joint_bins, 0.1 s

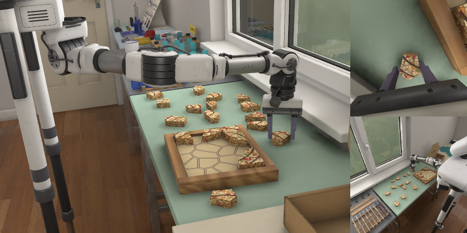R joints 55 90 -97 68 92 -84 -51, 832 -230 24, 0 -1 -100, -90 44 0, 54. Torso joints 567. Base. Camera 320 -1262 542, 17 92 -37, 98 -21 -7

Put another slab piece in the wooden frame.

129 131 132 129 130 124 127 121 128 128 128 128
